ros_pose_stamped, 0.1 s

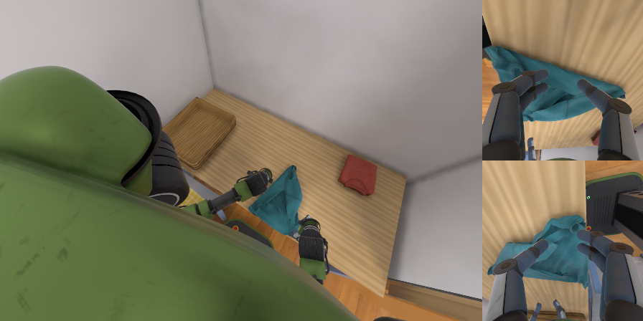R 293 -159 89, 11 8 -99, -99 8 -10, 44, tips 0 -31 145, 12 30 146, -12 30 147. L 384 81 95, 11 -12 -99, 99 8 10, 44, tips 0 31 145, 12 -30 146, -12 -30 147. Base. Camera 83 34 924, 38 25 -89, 55 -84 0
right_pose: {position: {x: 0.2927, y: -0.1590, z: 0.0895}, orientation: {x: -0.677, y: 0.733, z: -0.008, w: 0.066}}
right_gripper: {position: 0.0438}
right_thumb: {thumb_x: 0.0000, thumb_y: -0.0308, thumb_z: 0.1452}
right_index: {index_x: 0.0115, index_y: 0.0300, index_z: 0.1464}
right_middle: {middle_x: -0.0115, middle_y: 0.0301, middle_z: 0.1466}
left_pose: {position: {x: 0.3838, y: 0.0811, z: 0.0952}, orientation: {x: 0.677, y: 0.731, z: -0.004, w: 0.081}}
left_gripper: {position: 0.0439}
left_thumb: {thumb_x: 0.0000, thumb_y: 0.0313, thumb_z: 0.1454}
left_index: {index_x: 0.0115, index_y: -0.0296, index_z: 0.1465}
left_middle: {middle_x: -0.0115, middle_y: -0.0299, middle_z: 0.1466}
base: {forward: 0.0000, left: 0.0000, turn_left: 0.000}

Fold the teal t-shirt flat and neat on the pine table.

right_pose: {position: {x: 0.3029, y: -0.1563, z: 0.0982}, orientation: {x: -0.648, y: 0.759, z: -0.004, w: 0.058}}
right_gripper: {position: 0.0437}
right_thumb: {thumb_x: 0.0000, thumb_y: -0.0309, thumb_z: 0.1451}
right_index: {index_x: 0.0115, index_y: 0.0296, index_z: 0.1462}
right_middle: {middle_x: -0.0115, middle_y: 0.0308, middle_z: 0.1465}
left_pose: {position: {x: 0.4315, y: 0.0724, z: 0.1069}, orientation: {x: 0.677, y: 0.732, z: -0.009, w: 0.079}}
left_gripper: {position: 0.0442}
left_thumb: {thumb_x: 0.0000, thumb_y: 0.0318, thumb_z: 0.1454}
left_index: {index_x: 0.0115, index_y: -0.0303, index_z: 0.1472}
left_middle: {middle_x: -0.0115, middle_y: -0.0296, middle_z: 0.1466}
base: {forward: 0.0001, left: 0.0001, turn_left: 0.000}
